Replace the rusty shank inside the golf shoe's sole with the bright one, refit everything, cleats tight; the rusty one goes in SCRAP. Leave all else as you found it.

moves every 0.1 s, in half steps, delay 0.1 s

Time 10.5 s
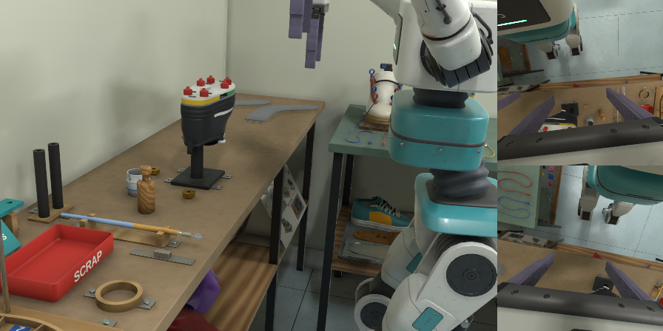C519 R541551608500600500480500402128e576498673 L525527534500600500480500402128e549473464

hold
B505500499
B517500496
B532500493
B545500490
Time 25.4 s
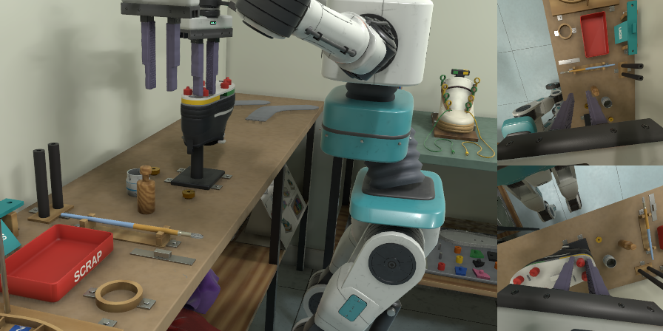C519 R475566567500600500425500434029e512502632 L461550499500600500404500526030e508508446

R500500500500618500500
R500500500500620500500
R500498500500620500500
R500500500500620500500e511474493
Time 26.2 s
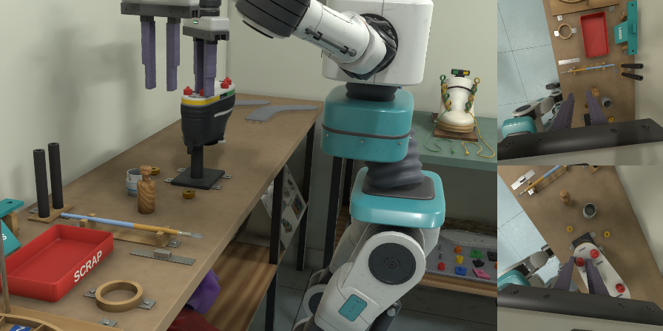C519 R475566567500600500452500588029e515493630 L461550500500600500404500526030e508508446

R500500500500620500500e515472484
R500500500500618500500
R500498500500618500500
R500500500500620500500
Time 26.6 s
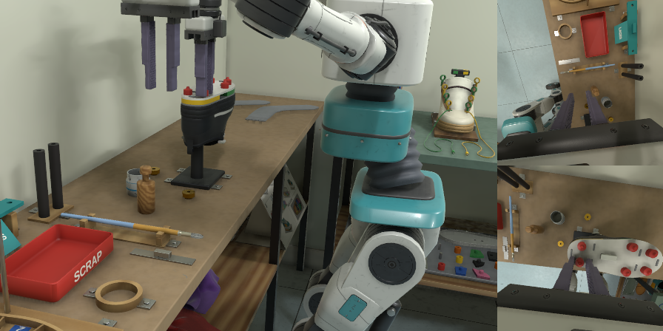C519 R475566567500600500539500592029e519487627 L461550499500600500404500526030e508508446

R500500500500620500500
R500500500502618500500
R500500500502618500500e522472470
R500500500500612500471
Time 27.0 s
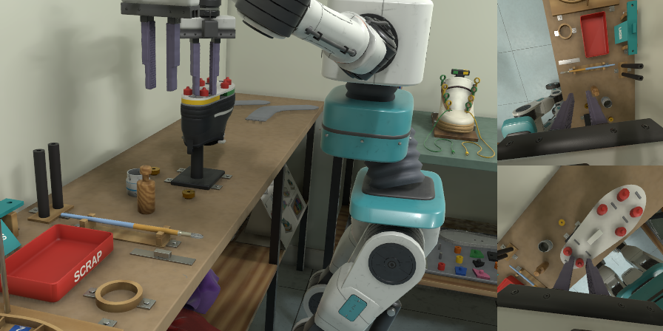C519 R475566567500600500596500527029e522482623 L461550500500600500404500526030e508508446

R500498500500570500500
R500500500500524500500
hold
hold
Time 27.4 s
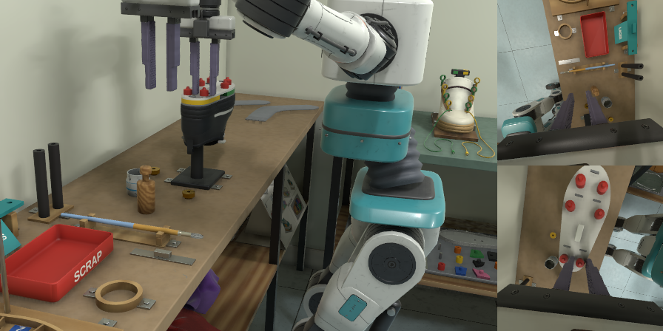C519 R475566567500600500599500485021e525478619 L461550500500600500404500526030e508507446

hold
R500500500500492500500
R500500500500450500500
R500500500500404500500
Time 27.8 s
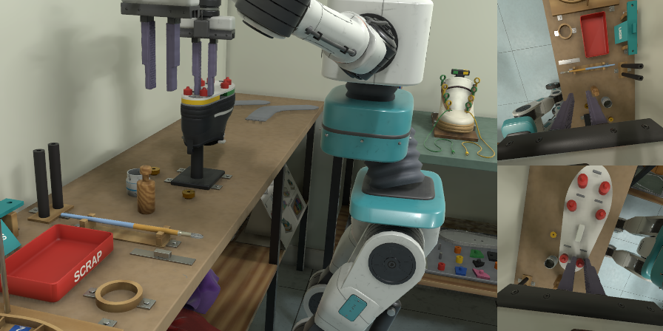C519 R475566567500600500600500492020e525478619 L461550499500600500404500526030e508507446

R502500500500384500500
R502500500500382500500
R502500500500382498500
R502500500500380498500
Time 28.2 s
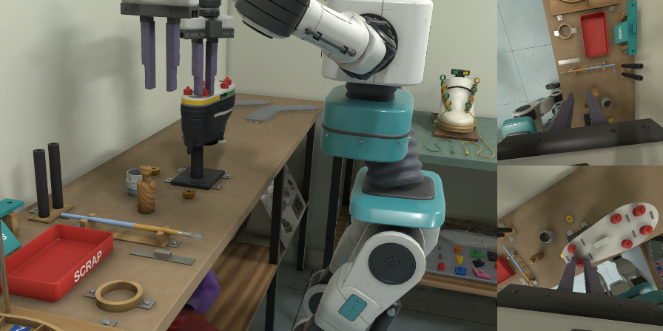C519 R475566567500600501572500570020e521483624 L461550499500600500404500526030e508508446

R502500502500380498500e486524518
R502500502500380498500
R502500502500380498500
R502500502500382498500
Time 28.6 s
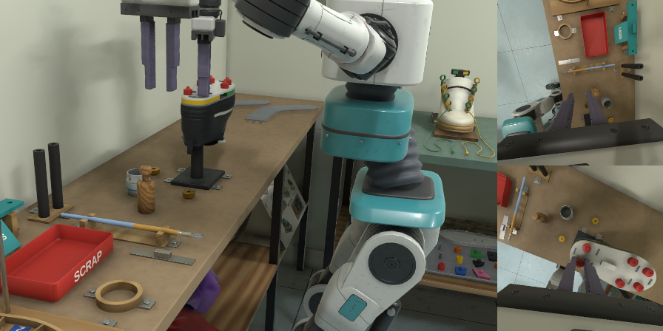C519 R475566566500600500489500599020e517489628 L461550499500600500404500526030e508507446

R502500502500382498500
R502500502500380498500
R502500502500380498500e491520506
R502500502500382498500
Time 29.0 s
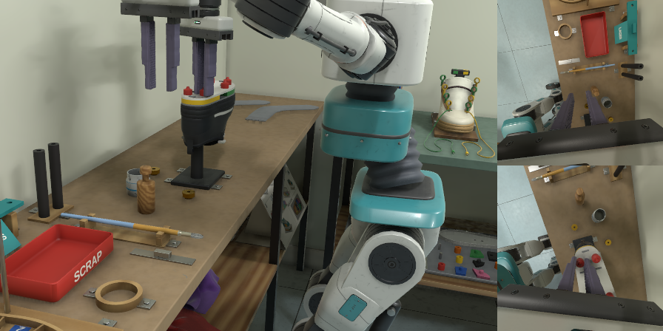C519 R475566566500600500416500554020e514495630 L461550499500600500404500526030e508507446

R503500503500382500500
R503500503500380500500
R502500502502380498500
R502500502502380500500
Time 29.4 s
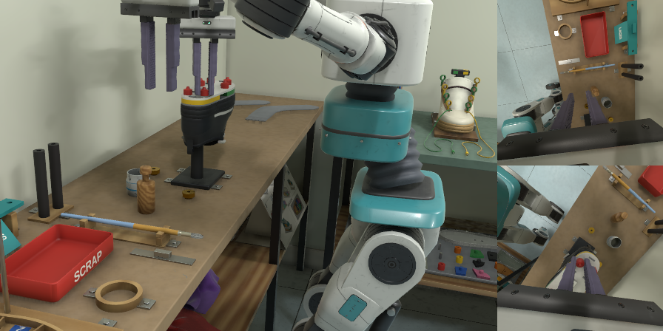C519 R475565566500600500405500468020e512500632 L461550499500600500404500526030e508508446

R500500502500380500500
R500500502500382498500e496512501
R500500502500382498500
R500500502500388500500
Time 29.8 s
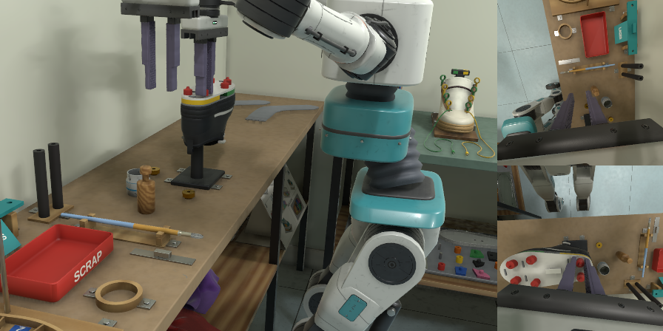C519 R475565566500600500466500406020e511504632 L461550499500600500404500526030e508508446

R500500502500430500500
R500500502500476500500
R500500500500496500500
hold
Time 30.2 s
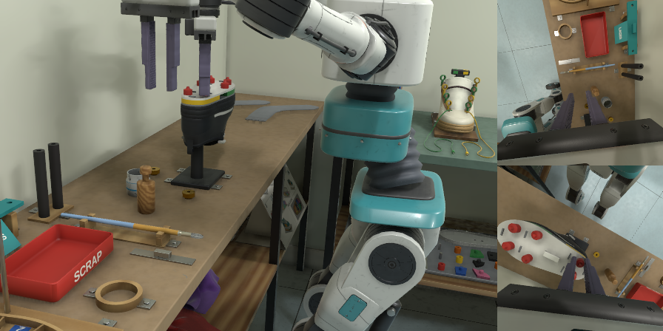C519 R475565567500600500508500400020e510506632 L461550499500600500404500526030e508508446

hold
R500500500500502500510
hold
hold
hold
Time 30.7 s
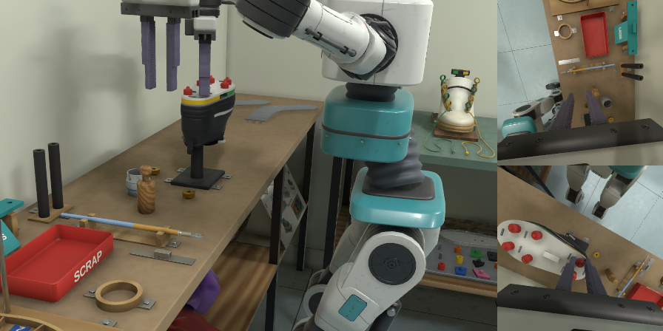C519 R475565567500600500507500400030e510506632 L461550500500600500404500526030e508508446

R500500500500508500500
R500500500500548500500
R500500500500594500500
R500500500502616500500
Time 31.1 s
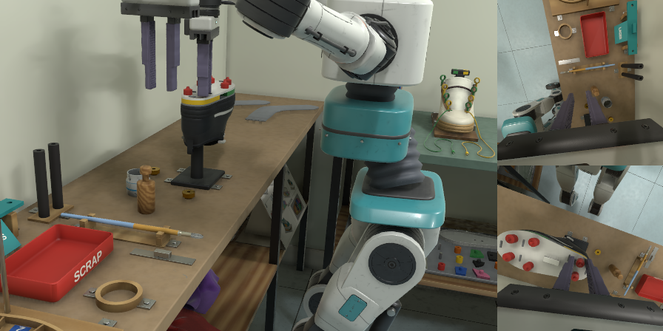C519 R475565567500600500482500402030e510506632 L461550500500600500404500526030e508508446

R500500500500618500500
R500500500500618500500
R500498500500620500500e510474498
R500500500500620500500
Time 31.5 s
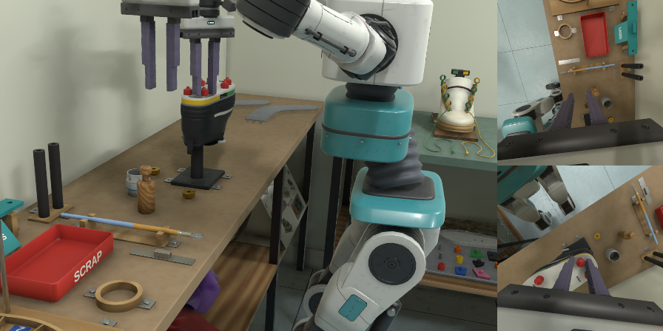C519 R475565567500600500412500452030e512502632 L461550500500600500404500526030e508508446

R500500500500620502500
R500500500500620500500
R500500500500618500500
R500500500500618500500
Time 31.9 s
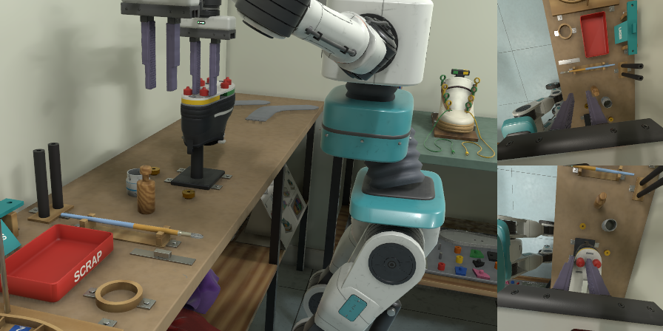C519 R475565567500600500408500539030e513497631 L461550500500600500404500526030e508508446

R500500500500620500500e514470491
R500498500500620500500
R500498500500620500500
R500500500500618500500
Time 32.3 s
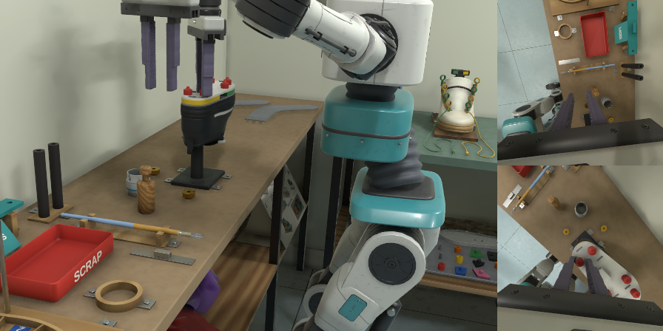C519 R475565566500600500473500596030e516491629 L461550499500600500404500526030e508508446

R500500500502618500500
R500500500502620500500
R500500500500620502500
R500500502500618502500
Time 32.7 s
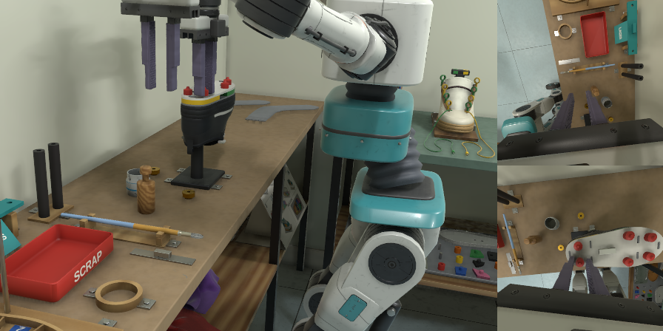C519 R475565567500600500559500581030e519486626 L461550499500600500404500526030e508508446

R500500500500618500500
R500500500500620500500e522472470
R498500500500612500471
R500498500500570500500
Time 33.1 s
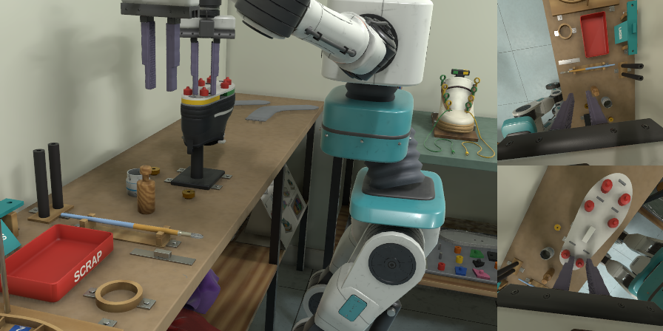C519 R475565567500600500600500505030e523480622 L461551499500600500404500526030e508508446

hold
hold
R500500500500490500500
R500500500500450500500
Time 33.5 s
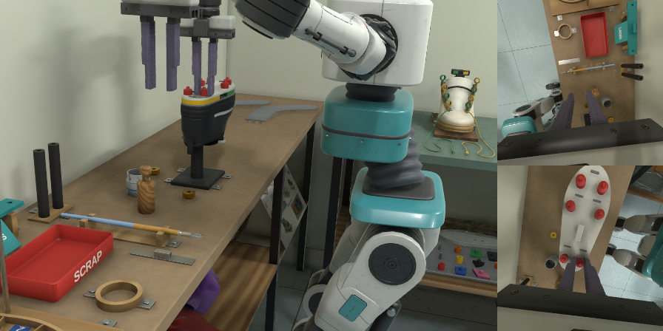C519 R475565567500600500599500486020e525479619 L461550499500600500404500526030e508508446

R500500500500406500500
R502500500500384500500
R502500500500380500500
R502500500500382500500
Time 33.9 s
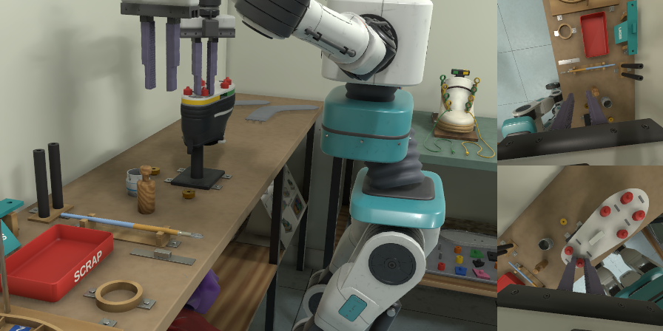C519 R475565567500600500585500553020e522482623 L461550500500600500404500526030e508508446

R502498500500382498500
R502498500500380498500e486524518
R502498502500380498500
R504498501500380498500
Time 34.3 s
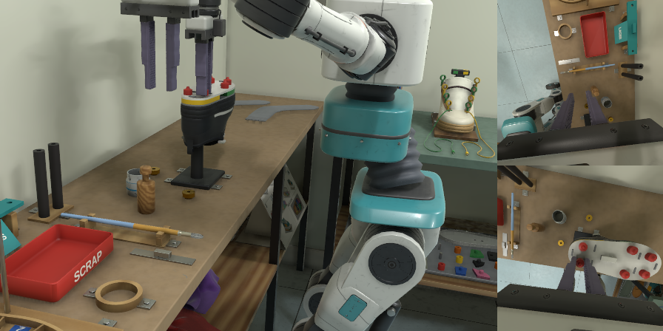C519 R475565566500600500512500599020e518488627 L461550500500600500404500526030e508508446

R504498501500380498500
R504498501500382498500
R502498502500382498500e492520508
R502496502500380498500
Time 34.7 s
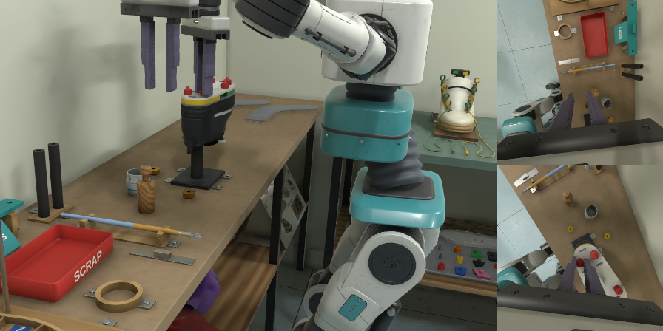C519 R475565566500600500430500572020e515494630 L461551499500600500404500526030e508508446

R502496502500380498500
R503496503500380498500
R503496503500382498500
R502496502500382498500
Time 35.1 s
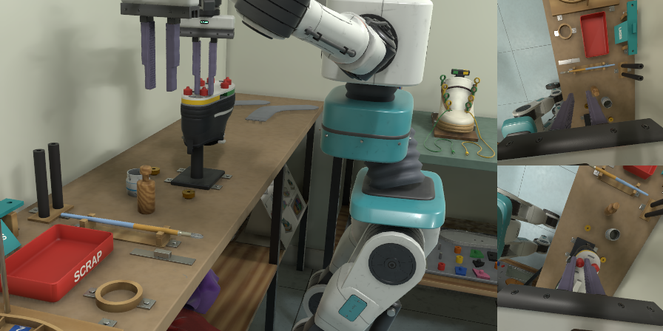C519 R475565566500600500401500489020e513499631 L461550499500600500404500526030e508508446

R502496502500380500500e494514501
R500496502500380500500
R500496502502380500500
R500496502502382500500
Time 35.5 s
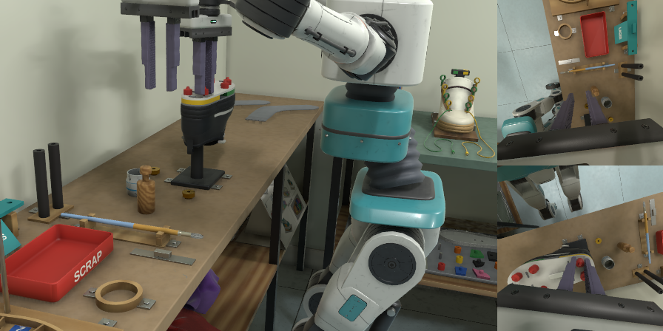C519 R475565566500600500446499416020e511503632 L461550499500600500404500526030e508508446

R500500500500390500500
R500502500500430498500
R502500500500474500500
hold
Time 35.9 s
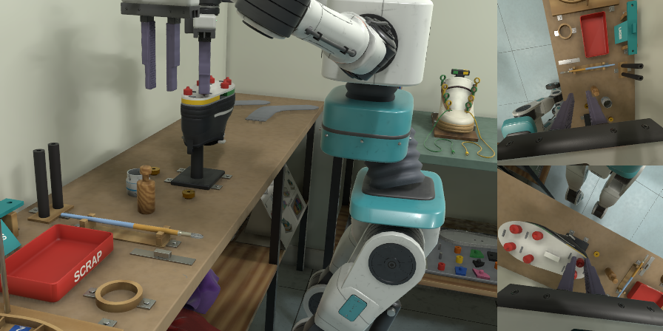C519 R475564567500600500507500400020e510506632 L461550500500600500404500526030e508508446

R500500500
R500498500
R500488500
R501478504500504500500
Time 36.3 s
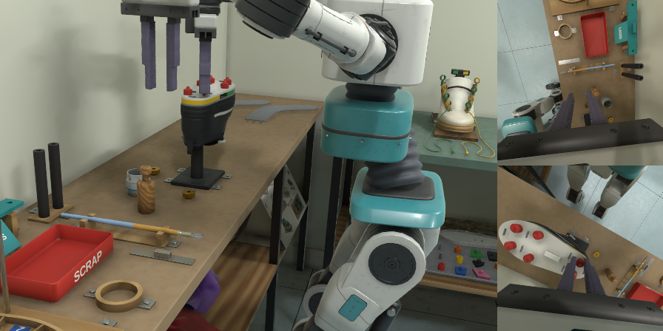C519 R475564567500600500508500400020e510506632 L461550500500600500404500526030e508508446

R503472524500518500500
R505470550500534500500
R511476584500550498500e523478573
R515484609500560498500
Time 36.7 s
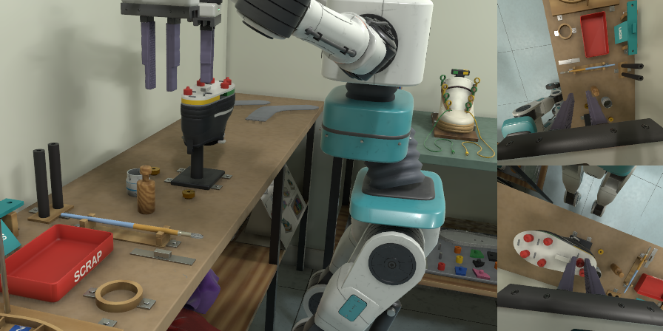C519 R476558574499600500490500401020e512503637 L461550499500600500404500526030e508508446

R515490622500562498500
R516494624502562498500
R516496624502562500500
R518498623502560500500
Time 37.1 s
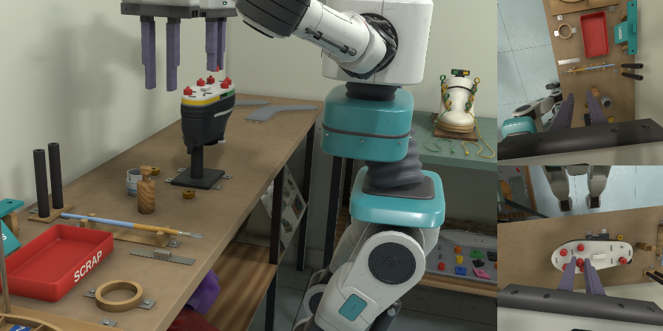C519 R479556601500600499445499416020e521501659 L461550500500600500404500526030e508507446

R518504625502562498500e565504580
R516512624502564498500e568508573
R515526620502568500500e564520567
R514542614502574500500e563524560
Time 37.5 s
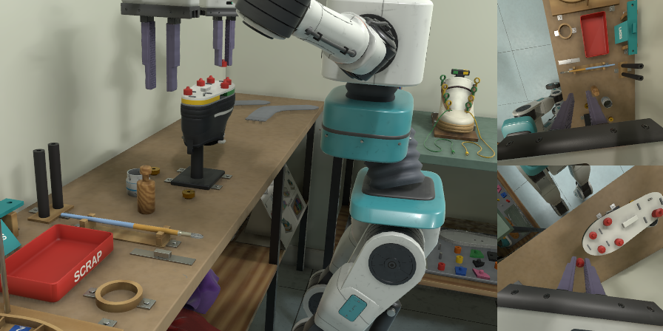C519 R483558628500600499413500451020e535503677 L461550499500600500404500526030e508508446

R513562604502580500500
R511576594502582500500
R509592578500582500500
R508606564500580500500
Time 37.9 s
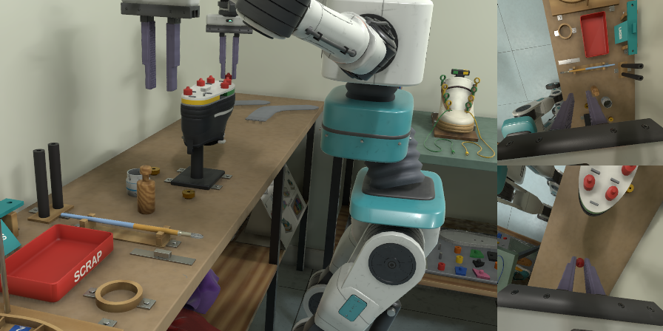C519 R486572650501600500400501510020e548510689 L461550499500600500404500526030e508508446

R507614548502576500500
R504618536502574502500e515536513
R503620524500570502500
R504616516500564502500
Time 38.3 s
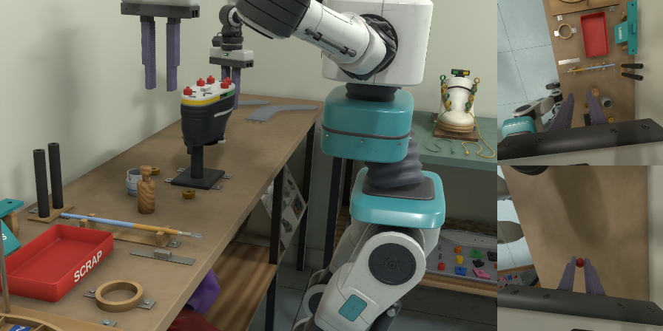C519 R487598659501600500422500562020e553519693 L461550499500600500404500526030e508508446

R502598510500552500500
R500576502500538500500
R498552500500520502500
R500536500
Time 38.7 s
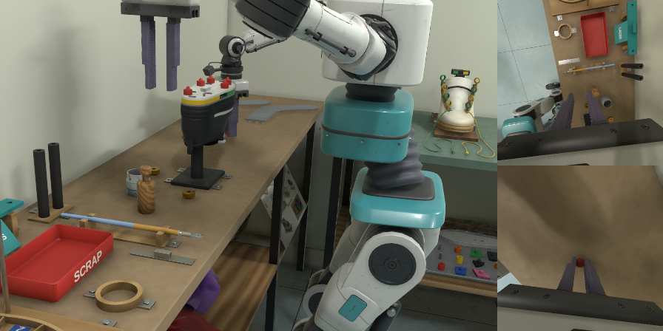C519 R488618661501600500448500585020e551527693 L461550500500600500404500526030e508508446

R500518500
hold
hold
R500500500
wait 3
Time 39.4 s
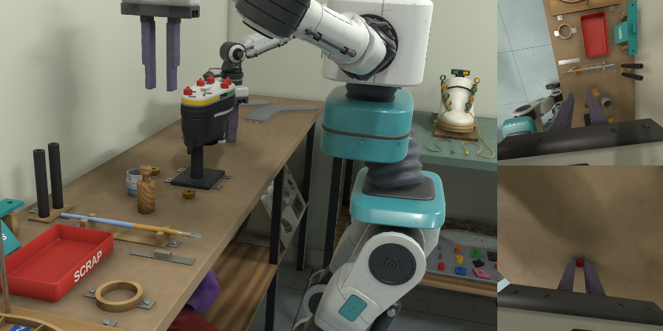C519 R487621661500600500449500586020e551529693 L461550499500600500404500526030e508508446

R500500500500500500510
hold
hold
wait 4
R500484500
